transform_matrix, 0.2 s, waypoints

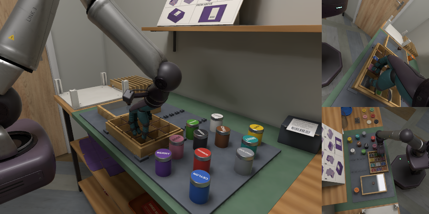R 409 -56 70, 0 0 -100, -1 100 0, 25, tips 15 28 125, 24 68 126, 6 67 126, -10 40 66, -21 39 60. Base. Camera 93 -549 394, 59 72 -37, 77 -64 -1
matrix: -1.000 -0.006 -0.005 0.409 -0.006 1.000 -0.003 -0.056 0.005 -0.003 -1.000 0.070; gripper: 0.025; thumb: 0.015 0.028 0.125; index: 0.024 0.068 0.126; middle: 0.006 0.067 0.126; ring: -0.010 0.040 0.066; little: -0.021 0.039 0.060
base: 0.000 0.000 0.000

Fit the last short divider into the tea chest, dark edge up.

matrix: -1.000 -0.010 -0.006 0.420 -0.010 1.000 0.002 -0.075 0.006 0.002 -1.000 0.105; gripper: 0.070; thumb: 0.015 0.005 0.125; index: 0.024 0.091 0.125; middle: 0.006 0.088 0.125
